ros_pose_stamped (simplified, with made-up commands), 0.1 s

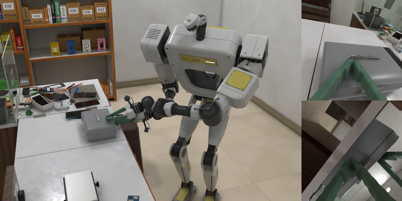R 401 -402 33, 71 -70 -10, 57 48 67, 1. L 487 -406 101, 44 -83 -35, -86 -50 9, 0. Camera 1816 556 988, -80 -41 -43, -46 89 -1
right_pose: {position: {x: 0.4012, y: -0.4017, z: 0.0326}, orientation: {x: 0.509, y: 0.539, z: -0.015, w: 0.671}}
right_gripper: {position: 0.0013}
left_pose: {position: {x: 0.4870, y: -0.4057, z: 0.1006}, orientation: {x: 0.725, y: -0.387, z: 0.473, w: 0.317}}
left_gripper: {position: 0.0000}

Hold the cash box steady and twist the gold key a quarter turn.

right_pose: {position: {x: 0.4020, y: -0.4010, z: 0.0309}, orientation: {x: 0.383, y: 0.639, z: -0.152, w: 0.649}}
right_gripper: {position: 0.0000}
left_pose: {position: {x: 0.4875, y: -0.4055, z: 0.0918}, orientation: {x: 0.729, y: -0.389, z: 0.468, w: 0.314}}
left_gripper: {position: 0.0005}
